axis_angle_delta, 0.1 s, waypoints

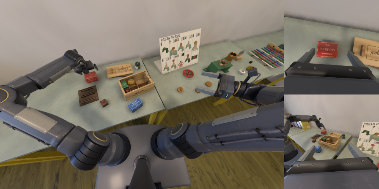R 311 -331 274, 57 79 -21, 80 -59 -6, 110. L 602 354 108, 46 14 -88, 30 -95 0, 110. Base. Camera 39 -6 650, 50 -5 -86, -9 -100 0

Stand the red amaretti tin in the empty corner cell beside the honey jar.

right position: 0.0 0.0 0.0
left position: 1.0 2.1 -1.7; rotation: 0.56 -0.83 -0.03 0.3
base: 0.0 0.0 0.0
